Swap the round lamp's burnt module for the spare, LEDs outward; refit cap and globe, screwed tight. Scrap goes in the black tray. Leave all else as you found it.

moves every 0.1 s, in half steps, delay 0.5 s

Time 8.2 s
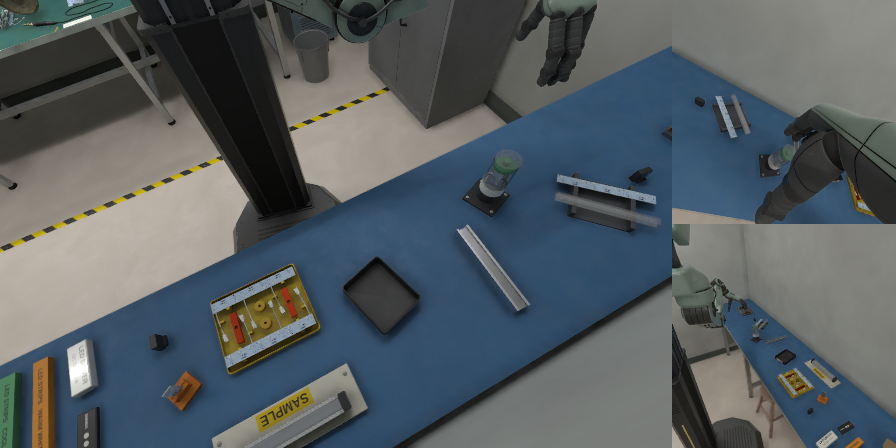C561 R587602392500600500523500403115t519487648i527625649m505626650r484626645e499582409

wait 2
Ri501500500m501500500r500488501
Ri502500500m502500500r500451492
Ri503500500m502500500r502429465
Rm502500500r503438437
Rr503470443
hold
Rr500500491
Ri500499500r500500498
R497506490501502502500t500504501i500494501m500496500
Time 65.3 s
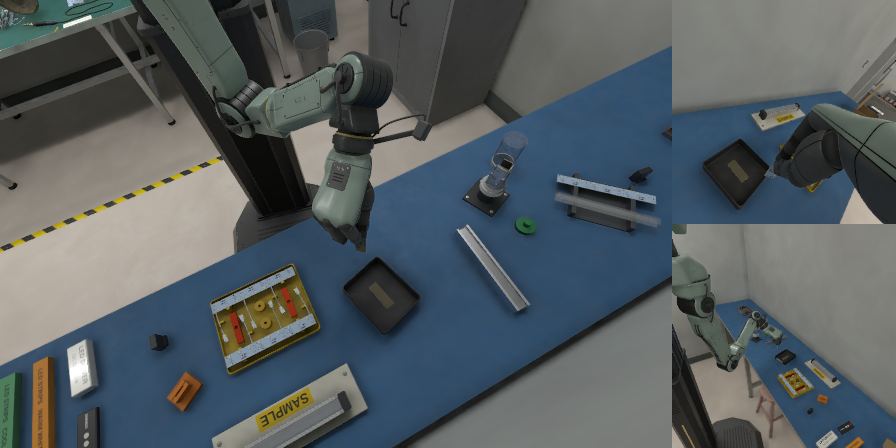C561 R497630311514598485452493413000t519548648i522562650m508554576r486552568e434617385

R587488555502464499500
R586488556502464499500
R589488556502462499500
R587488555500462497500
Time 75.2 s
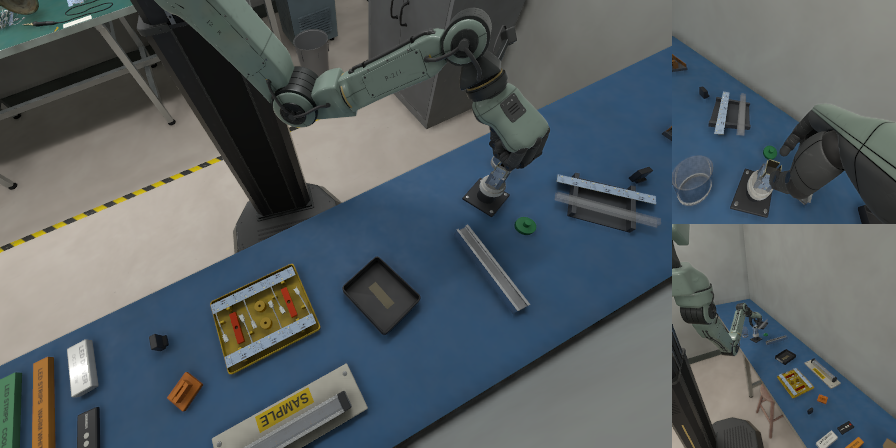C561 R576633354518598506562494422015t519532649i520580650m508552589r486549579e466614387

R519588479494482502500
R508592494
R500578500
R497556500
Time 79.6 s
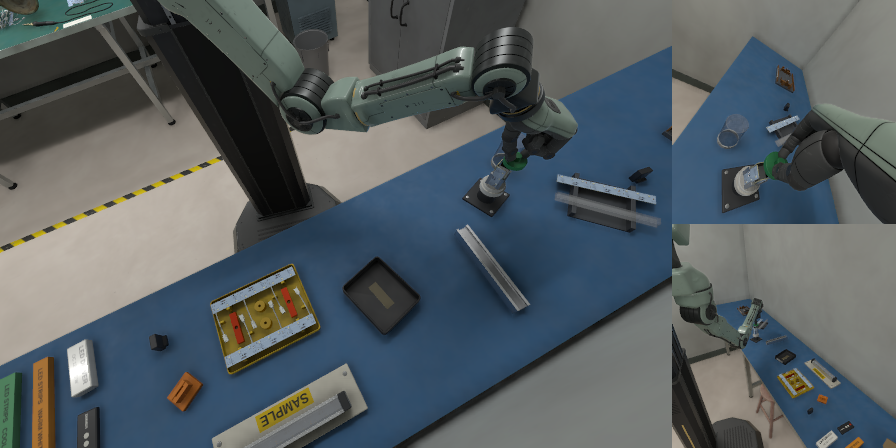C561 R577631354502600499599498515000t520544649i521573650m508553579r486550570e473607374

R497506500
R497512500
R497514500
R498512501t500503499i500497499m500500501
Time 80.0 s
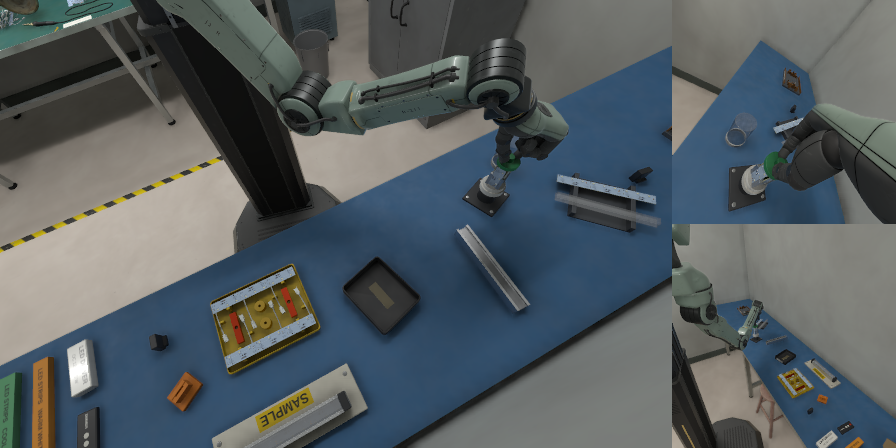C561 R576633356502600501598498518000t520544649i521573650m508553579r486550571e472608374

Rt500501500i500499500m500500501
R500498500t500499500i500501500m500500499
Rm500500499
Rt500499500i500501500
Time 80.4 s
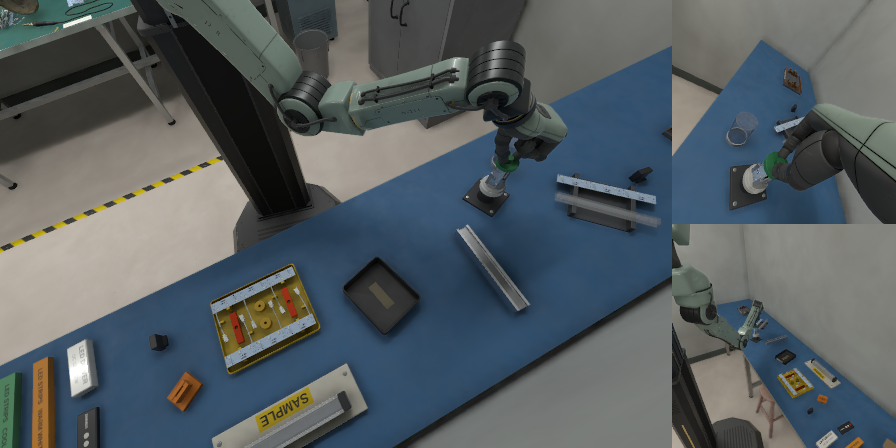C561 R576635356502600501598498518000t520544649i521573650m508553579r486550571e471608374

Rt500499500i500501500
Rt500497500i499503500
Rt500492500i499506500m500500502r500499503
Rt500492500i499505500r500498505
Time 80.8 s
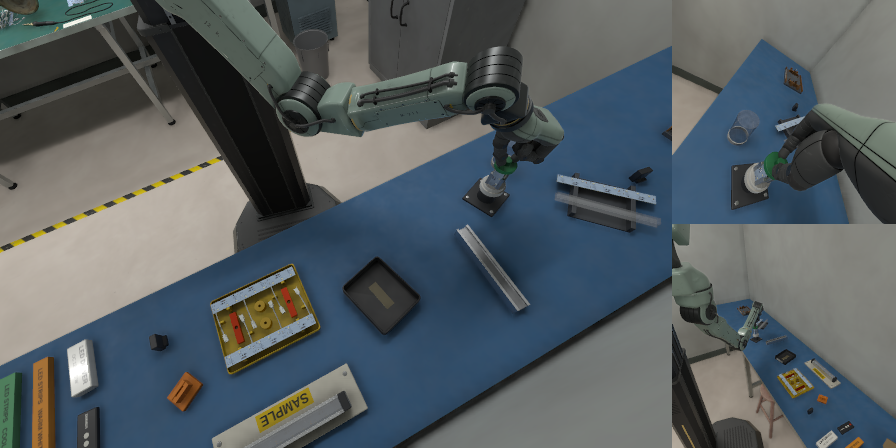C561 R576636356501600501598498518001t520543649i521574650m508553580r486550571e471609375

Ri500502500m500497505r500499506
R500498500t500498500i500499500m500497505r500499505
R500488500t500496500i500502500m500498505r500500504
R500476500t500493500i499506500
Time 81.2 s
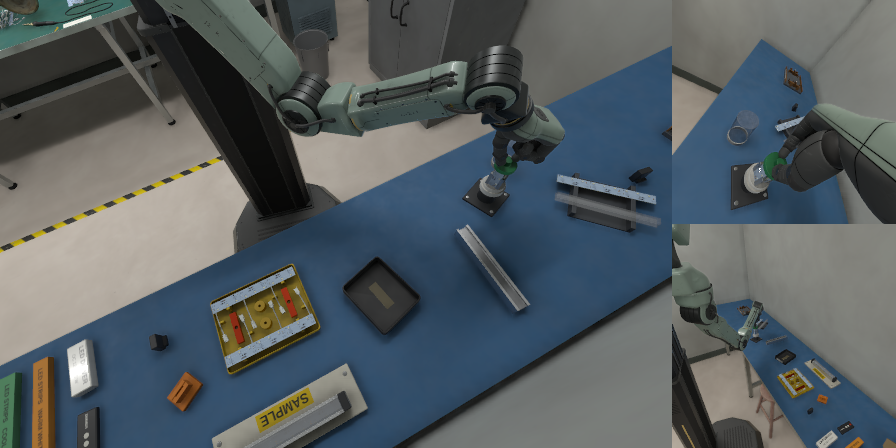C561 R576636356502600501598498518004t519542649i521576650m508553579r486550571e471609374

R500466500t500493500m500501502
R500460500m500501502
R498466501i500501500
R498478501m499501502
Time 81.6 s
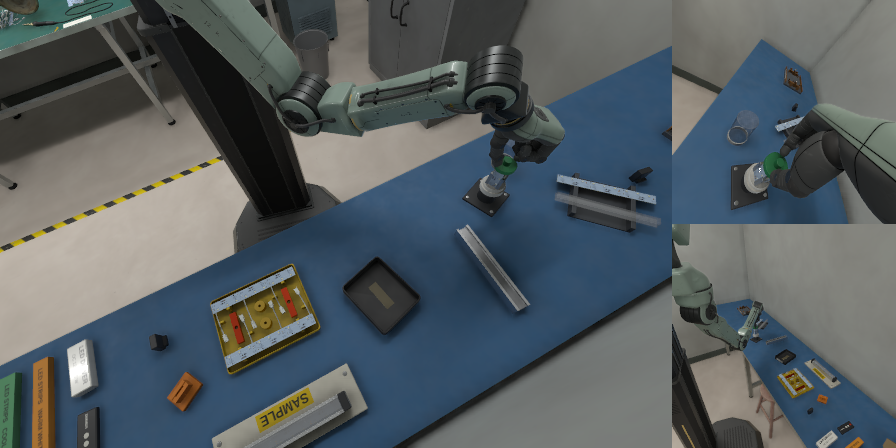C561 R576636356502600501598498518012t519534649i520580650m509550584r486549577e471608374

R500488500
hold
Rm500501501
Rm500501501
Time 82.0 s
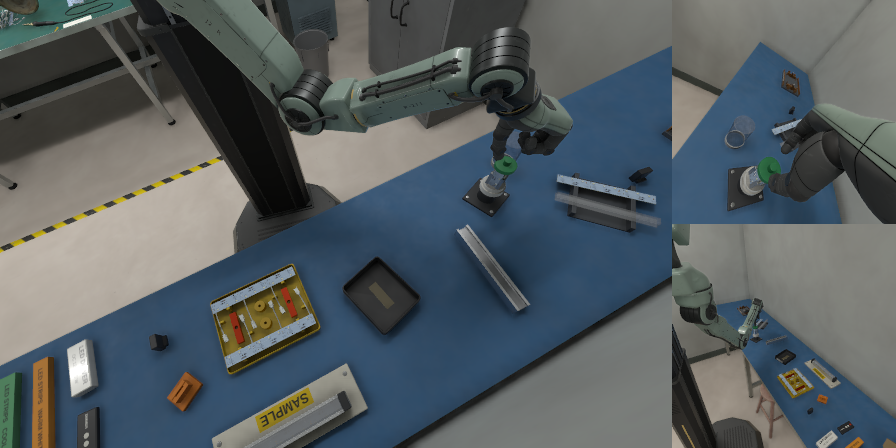C561 R576629356502600501598498518022t519527649i520586650m509551587r486549579e473607374

hold
Rt500496501i500505501m500501506
Rt500484502i502515502m499506526
Rt500471501i506530501m498533551
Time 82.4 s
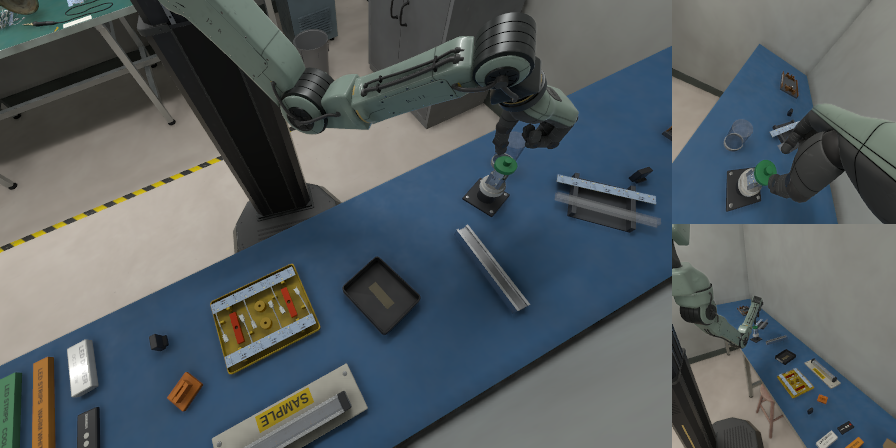C561 R576626356502600501598498518023t519527649i520586650m508551588r486549579e474606373

Rt501468499i508528499m497560553
Rt501475496i507520497m501566533
Rt500486497i506512497m503540510
Rm503520500
hold
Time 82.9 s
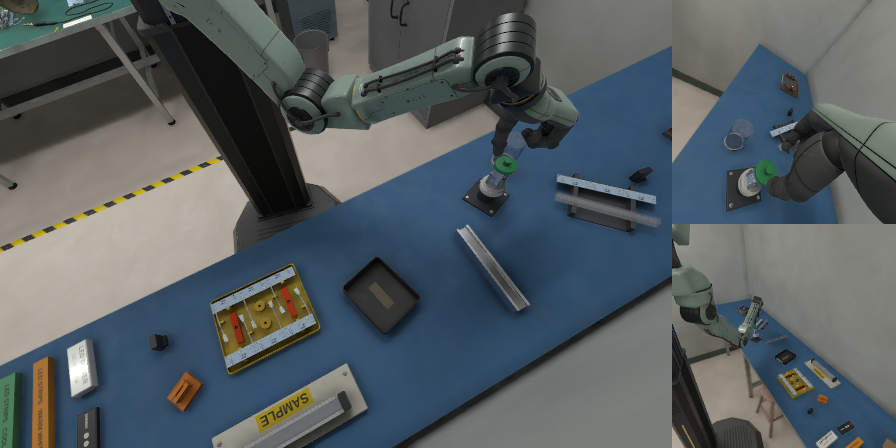C561 R576626356502600501598498518038t519518650i521596652m508553605r486549579e474606373

Rm500505500
Ri500497501m500499500
R506500511498492501500t500504501i500493501m500495500
R519502529497482505500t500507501i500490501m500491500
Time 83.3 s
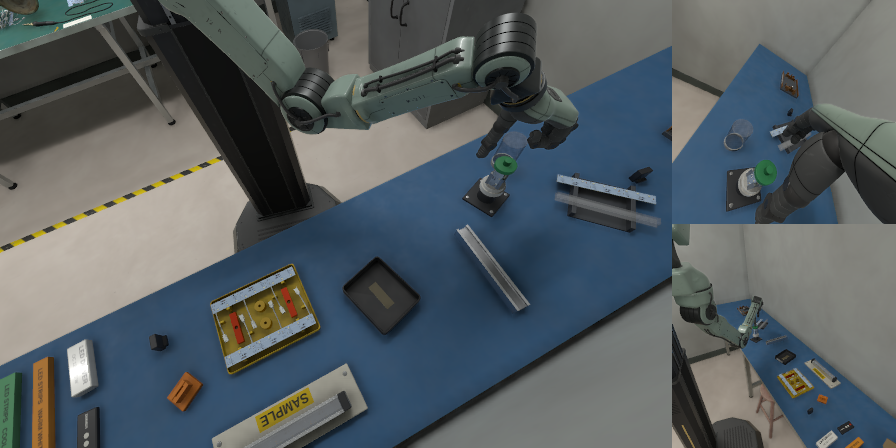C561 R576626356502600501598498518115t520488648i530624649m508620650r486549579e474606373

R533502553492470509500t500510501i500490500m500490500
R549504574489458512500t500511500i500490499m500489500
R555510585487450513500t500511500i500490500m500489500
R553518586486448512500t500505500i500496500m500495500
